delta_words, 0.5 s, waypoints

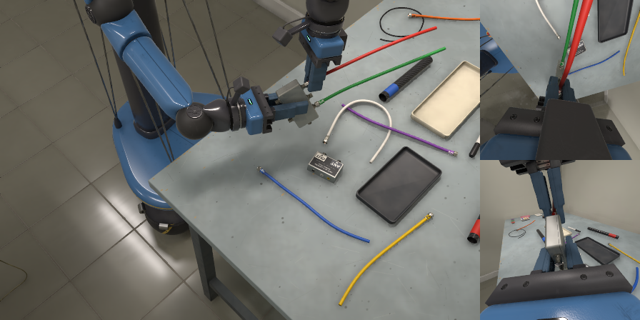R 115 759 660, 96 6 26, 27 -12 -96, 24. L 141 712 673, -4 99 -13, 27 -12 -96, 10. Base. Camera 932, -1 83 56, 100 1 0

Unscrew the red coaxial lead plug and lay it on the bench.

R right 1 away 1 tipaway 0 close 23 L left 1 away 1 tipnear 3 cw 1 tipright 1 open 11 B500500500
